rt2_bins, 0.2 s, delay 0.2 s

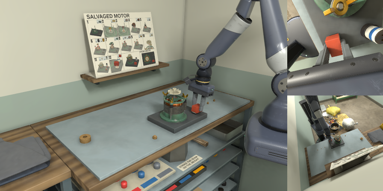R 407 -25 68, 9 2 -100, 94 -33 8, 31. Base. Camera 112 1000 514, 47 -81 -35, -87 -50 0

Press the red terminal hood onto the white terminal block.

0 131 129 128 128 128 128 255 128 128 128
